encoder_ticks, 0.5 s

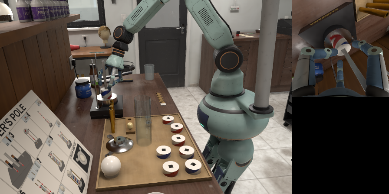R joints 16 23 106 38 36 -81, 544 -66 129, 35 26 -90, 73 53 43, 51, tips 0 -15 132, 37 21 148, -37 21 147. Torso joints 314. Base. Camera 454 982 494, -8 -92 -39, -99 10 -3
2229,2310,3253,2480,2459,1129,51,0,-15,132,37,21,148,-37,21,147,314,0,0,2048

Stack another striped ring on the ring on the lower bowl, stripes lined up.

2236,2214,3318,2345,2571,944,52,0,-15,132,37,21,147,-37,21,147,314,0,0,2048
